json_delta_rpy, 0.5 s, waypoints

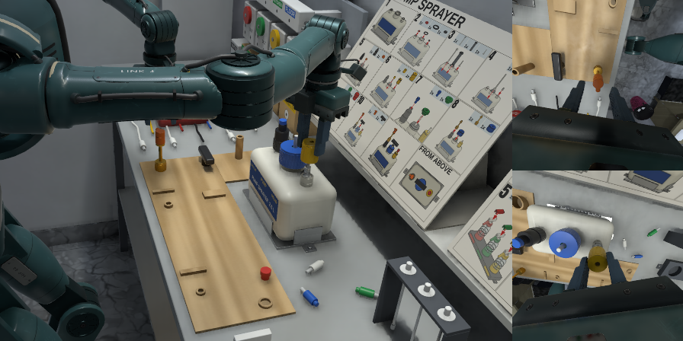R 574 -96 202, 0 0 -100, 40 -92 0, 32. L 356 212 133, 0 1 -100, -99 12 0, 46. Base. Camera 119 -933 689, 33 80 -50, 94 -35 7

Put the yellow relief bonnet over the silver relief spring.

{"right": {"position": {"x": 0.0, "y": 0.1, "z": -13.0}, "grip": 0.21}}
